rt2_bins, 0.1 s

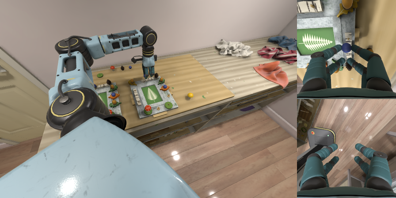R 308 -398 970, 0 0 -100, 19 -98 0, 40, tips 18 -28 131, 19 28 131, -19 28 131, -19 -28 131. L 448 414 932, 0 0 -100, 49 87 0, 19, tips 18 18 131, 19 -18 131, -19 -10 128, -19 9 128. Base. Head 46 53. Camera 103 53 1344, 41 43 -80, 72 -69 0

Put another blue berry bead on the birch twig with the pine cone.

0 128 128 128 128 128 128 164 128 128 128 128 128 128 128 128 128 128 128 128 127 128 127 128 128 128 245 128 128 128 128 128 128 128 128 128 128 128 128 128 128 128 128 128
